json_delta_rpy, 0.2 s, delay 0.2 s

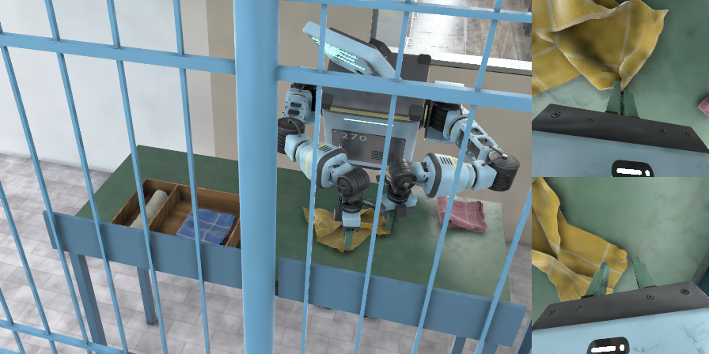R 607 8 52, -1 0 -100, 97 23 -1, 41. L 485 127 31, -7 -4 -100, -50 87 0, 3. Base. Camera 1895 115 1170, -79 -22 -58, -27 96 0

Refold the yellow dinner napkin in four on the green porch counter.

{"right": {"position": {"x": -0.1, "y": -0.2, "z": -2.6}, "rotation": {"roll": 0.0, "pitch": -0.1, "yaw": -7.0}}, "left": {"grip": 0.04}}
